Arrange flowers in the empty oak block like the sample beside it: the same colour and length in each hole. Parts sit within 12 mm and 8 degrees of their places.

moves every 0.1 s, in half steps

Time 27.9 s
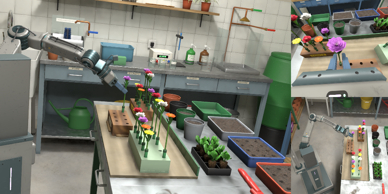C516 R491614678577562516520501402016e359566680

R451456484e451478488
R452452474e451472482
R468452449e470462474
R488458423
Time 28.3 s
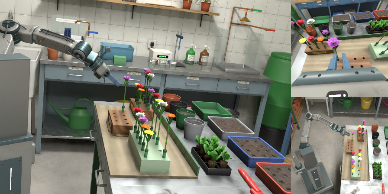C516 R481603670577561516520501402016e350560677

R516472405
R536484401e556460472
R552496404e576470476
R558504406e586478477
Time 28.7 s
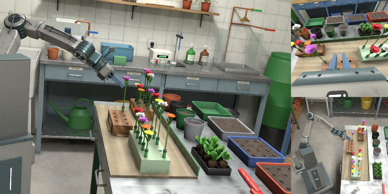C516 R487601652577562516520501402016e360552671

R561508409e590482473
R563508411500500502500e595488469
R565508411e595492467
R563510411e593498465
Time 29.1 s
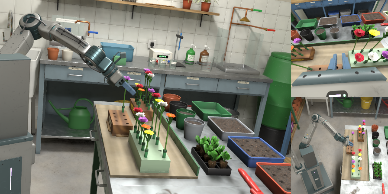C516 R502602631577562516520501402016e379549664

R561510415e589502463
R556508422e581506464
R543506441
R527504460
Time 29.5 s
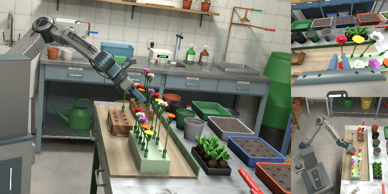C516 R512604618577562516520501402016e395550657

R512502481
hold
hold
hold
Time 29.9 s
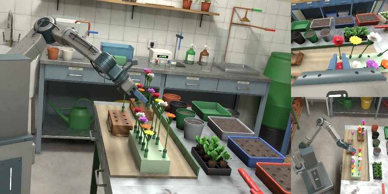C516 R513604615577562516520501402016e398550655

R514512503
R532526507
R547538510
R551542510
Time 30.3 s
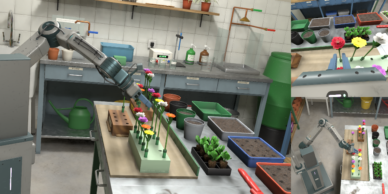C516 R520610617577562516520501402016e403554655

R542536507e538536503
R530526506
R514514503
hold
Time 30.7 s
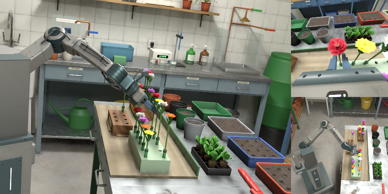C516 R525614618577562516520500402016e409559656

R500500500
R500500502500500500497
R500500500500500500496
R500500500500500500497
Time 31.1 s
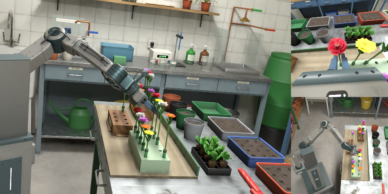C516 R526615618577562516520500402009e409559656

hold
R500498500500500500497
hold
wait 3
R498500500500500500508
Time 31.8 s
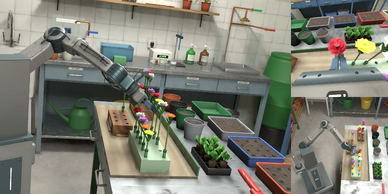C516 R526614618577562516520501402005e409559655

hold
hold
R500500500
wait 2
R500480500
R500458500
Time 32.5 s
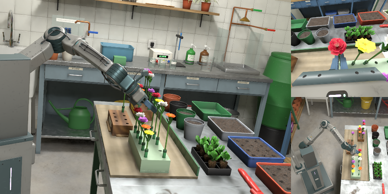C516 R525614618577562516520500402005e408559655

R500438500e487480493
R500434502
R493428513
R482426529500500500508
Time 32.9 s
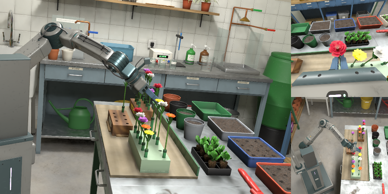C516 R525602618577562516520500402006e405554654

R464430551e444478520
R452442568e431484533
R443462582e423492540
R439478587e418498542
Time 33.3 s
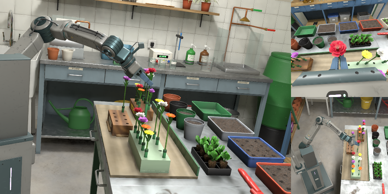C516 R516588631577562516520501402005e391550659

R439498589e418508544
R439510591e420514544
R441522590e424520544
R443530586e429526541
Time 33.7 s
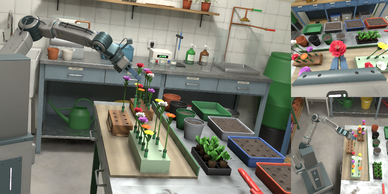C516 R505589648577562516520501402005e375552668

R450542578e437530537
R456548569
R470546546
R484536523
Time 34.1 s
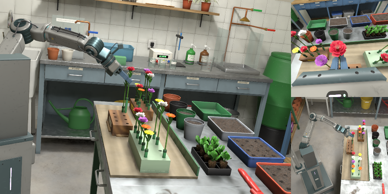C516 R495599664577562516520501402005e364558675

R494520506
R498508502
hold
hold
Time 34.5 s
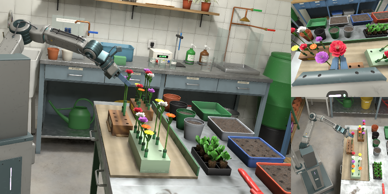C516 R494601665576562516520501402005e364559675

R500498500500502498500
hold
R500502500500500498500
R500508498
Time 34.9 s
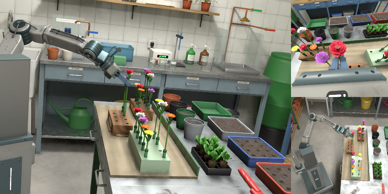C516 R494602665577562516519501402005e363559675

R500514498
R500518500
R500530500e503514508
R500540500e505520512
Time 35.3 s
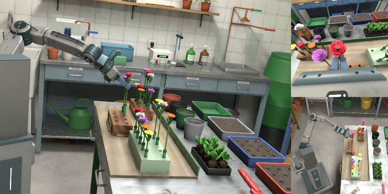C516 R494607665577562516519501402005e364560676

R500542500
R500534500
hold
R498506500
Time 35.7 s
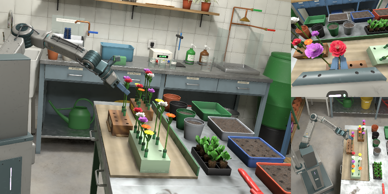C516 R494612665577561516519501402005e365563678

hold
hold
R500500500500500500511
hold
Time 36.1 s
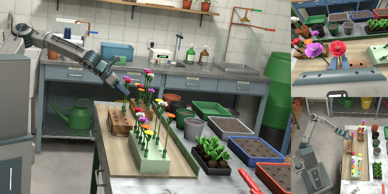C516 R494612665577561516519501402012e364563678

hold
hold
hold
hold
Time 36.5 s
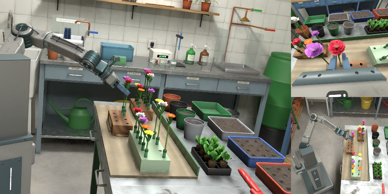C516 R494612665577561516519501402016e364563678

hold
R482486497
R465470491
R449454482e449472484
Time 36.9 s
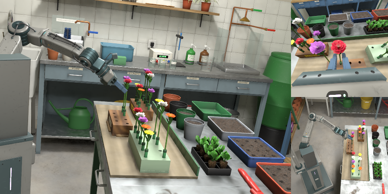C516 R491610664577561516519501402016e361561677

R450450470e451470480
R466452443e474464474
R489458417e505456468
R516474399e539458465
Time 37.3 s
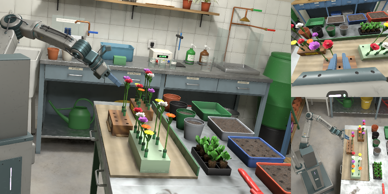C516 R484599651577561516519501402016e355553672

R536488397e565462465
R550500398e585470465
R558506400e593476463
R560512402e597484462
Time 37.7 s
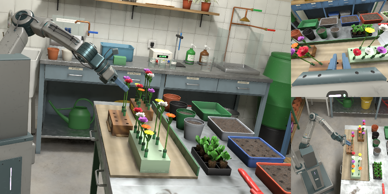C516 R494600630577561516519501402016e371547664

R560512402500500502500e598492458
R558512402e598496456
R558512402e596502451
R558510402e592506449
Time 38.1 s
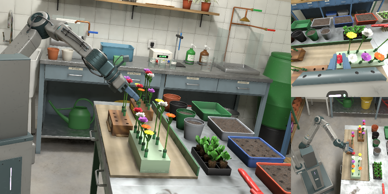C516 R504602612577562516519501402016e391546655

R556510402e591512445
R554510406e587514445
R549508414e576518446
R537506433e558516456
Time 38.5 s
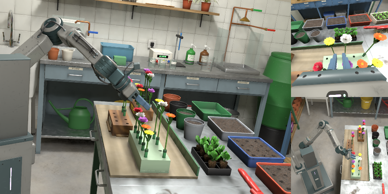C516 R516604593577562516519501402016e409548643

R524504454e538512471
R512500479
hold
R500500500
hold
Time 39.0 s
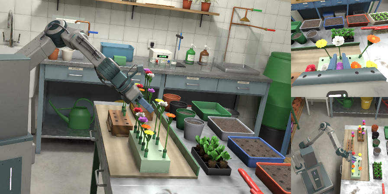C516 R519604587577562516520500402016e414550639

hold
hold
R514512503
R532528507
R547542510
